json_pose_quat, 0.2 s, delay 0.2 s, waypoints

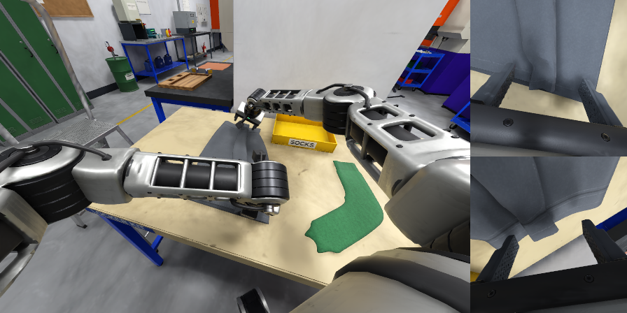R 712 -352 52, 62 -10 -78, 59 71 38, 85. L 325 -163 46, 41 -9 -91, -62 -75 -21, 85. Base. Head -24 41. Camera 117 -34 429, 69 -31 -66, -41 -91 0
{"right": {"position": [0.712, -0.352, 0.052], "rotation": [0.325, 0.370, 0.867, 0.081], "gripper": 0.085}, "left": {"position": [0.325, -0.163, 0.046], "rotation": [0.033, -0.911, 0.350, -0.214], "gripper": 0.085}, "base": [0.000, 0.000, 0.000], "head": [-0.420, 0.722]}

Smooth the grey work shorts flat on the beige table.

{"right": {"position": [0.710, -0.348, 0.057], "gripper": 0.080}, "left": {"position": [0.330, -0.162, 0.050], "rotation": [0.036, -0.911, 0.351, -0.213], "gripper": 0.080}, "head": [-0.423, 0.722]}
